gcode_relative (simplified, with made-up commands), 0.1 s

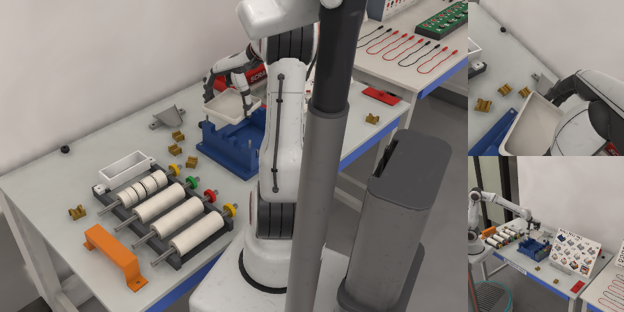R 424 -400 977, 1 1 -100, 100 -8 1, 122, tips 21 -4 177, 33 139 178, 9 139 178, -14 60 80, -31 60 72. Base. Camera -212 651 1762, 39 -67 -63, -86 -50 0

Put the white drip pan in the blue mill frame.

G91 G1 X-11.8 Y-5.3 Z-11.0 A0.1 B-0.1 C-2.9 S107.7
